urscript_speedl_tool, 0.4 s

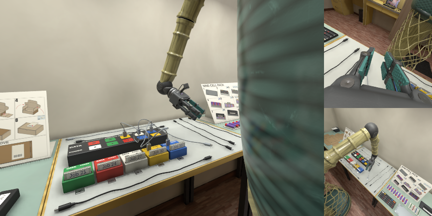R 159 164 690, 63 50 -59, -68 1 -73, 30. Base. Camera 1096, 0 20 98, 100 2 0

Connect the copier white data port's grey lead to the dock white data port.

speedl(in_tool([-0.165, -0.038, 0.135, 0.19, 0.34, -0.08]), a=5)
rq_move(187)
set_base([0.000, 0.000, -0.002])
